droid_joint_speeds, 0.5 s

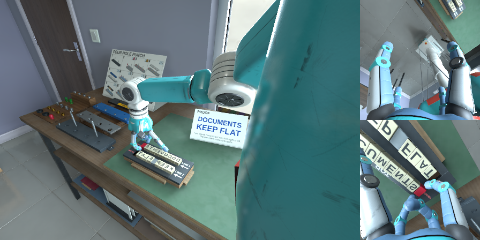R joints 28 33 -21 59 41 -79 6, 476 -421 61, 0 0 -100, 100 -1 0, 73, tips 0 -104 100, 22 0 123, 0 -17 79, -22 0 124. L joints 103 16 -68 88 -77 95 4, 348 -67 477, 0 0 -100, 0 -100 0, 126, tips 0 73 123, 73 0 123, 0 -73 123, -73 0 123. Torso joints 649. Base. Head -60 32. Camera 121 -78 465, 42 -73 -53, -87 -50 0

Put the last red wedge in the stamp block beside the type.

[-0.50, 0.28, 0.12, 0.84, 0.09, -0.22, 0.12, 0.42, 0.000, 0.000, 0.000, 0.000, 0.000, 0.000, 0.000, 0.000, 0.000, 0.000, 0.000, 0.000, 0.00, 0.00, 0.00, 0.00, 0.00, 0.00, 0.00, 0.00, 0.000, 0.000, 0.000, 0.000, 0.000, 0.000, 0.000, 0.000, 0.000, 0.000, 0.000, 0.000, 0.000, 0.000, 0.000, 0.000, 0.00, 0.00]
